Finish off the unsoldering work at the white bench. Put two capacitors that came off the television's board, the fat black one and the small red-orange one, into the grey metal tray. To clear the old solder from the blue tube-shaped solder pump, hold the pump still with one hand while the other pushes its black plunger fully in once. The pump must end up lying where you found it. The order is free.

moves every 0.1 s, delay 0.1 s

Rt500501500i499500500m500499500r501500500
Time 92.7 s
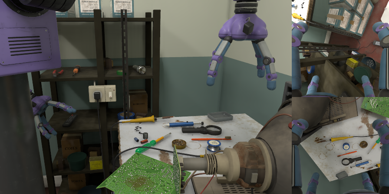C517 R570539426500600500452500587195t500390679i609500679m500609679r391500679 L392623532577564491469525408195t500610679i610500679m500390679r390500679

R498501502500502501500t500512500i488500500m500488500r512500500
R495503505501504503500
R491508511502509505500t500510499i489500499m500489499r511500499
R488513517504515508500t500506499i490500499m500490499r510500499
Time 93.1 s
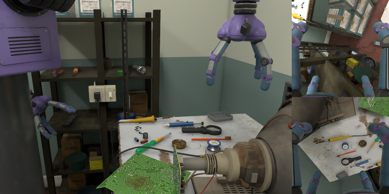C517 R569540428497600501455498589177t500402679i598500679m500598679r402500679 L392623532576564491469524408195t500610679i610500679m500390679r390500679

R486519524506519511500t500505500i489500500m500489500r511500500
R486524529508521513500t500506500i488500500m500488500r512500500
R485529532510521513500t500507500i487500500m500487500r513500500
R485532533512521513500t500508500i488500500m500488500r512500500
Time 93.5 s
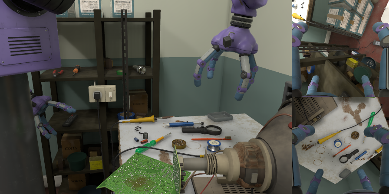C517 R562549439483598512483485597157t500409679i585500679m500585679r415500679 L392623532576564492469525408195t500610679i610500679m500390679r390500679

R484534533514521514500t500508500i488500500m500488500r512500500
R482536532515520514500t500509500i488500500m500488500r512500500
R480536530516521513500t500509500i488500500m500488500r512500500
R478534528517522512500t500510500i488500500m500488500r512500500
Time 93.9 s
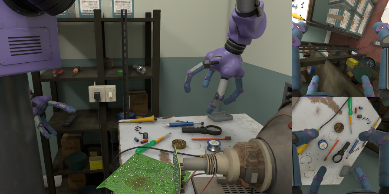C517 R555563453472589536516467593131t500420679i570500679m500570679r430500679 L392623532576564492469524408195t500610679i610500679m500390679r390500679

R478530523517522511500t500510500i488500500m500488500r512500500
R479527519516523509500t500512500i488500500m500488500r512500500
R481522514514522508500t500512500i488500500m500488500r512500500
R483517510511520507500t500512500i488500500m500488500r512500500
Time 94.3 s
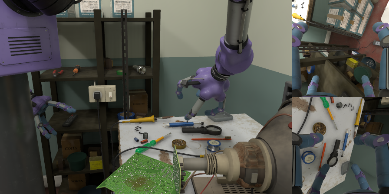C517 R546575464476574563550454573104t500433679i556500679m500556679r444500679 L392623532577564491469525408195t500610679i610500679m500390679r390500679

R485513507509518506500t500512500i488500500m500488500r512500500
R485511505507519505500t500512500i488500500m500488500r512500500
R485510503506521506500t500512500i488500500m500488500r512500500
R484509503506523507500t500512500i488500500m500488500r512500500
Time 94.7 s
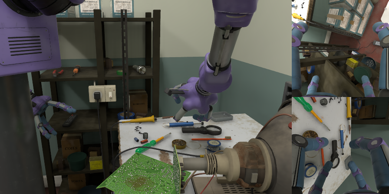C517 R540580467489564576571452551074t500448679i542500679m500542679r458500679 L392623532577564491469524408195t500610679i610500679m500390679r390500679

R484508502504522507500t500512500i495500500m500495500r505500500
R485506500502521507500t500512500i494500500m500494500r506500500
R485504499501520508500t500511500
R485503498500519509500t500505498i488500496m500488496r512500496
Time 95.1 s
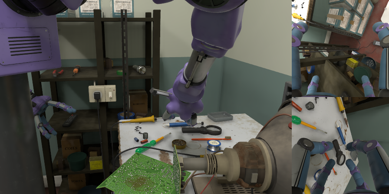C517 R534583467507560579588459523050t500464679i533500679m500533679r467500679 L392623532577564491469524408195t500610679i610500679m500390679r390500679

R484503498499517509500t500503500i498500500m500498500r502500500
R483503500497517510500t500507497i489500495m500489495r511500495
R482503502497517512500t500499501i504500502m500504502r496500502
R479504504496516514500t500500501
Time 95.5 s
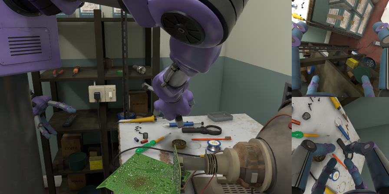C517 R529584466518563575596471501034t500471677i525500676m500525676r475500676 L392623532577564491469524408195t500610679i610500679m500390679r390500679

R474504506496516517500
R470503508495515519500i503500501m500503501r497500501
R473503509495513518500
R478504509495512517500
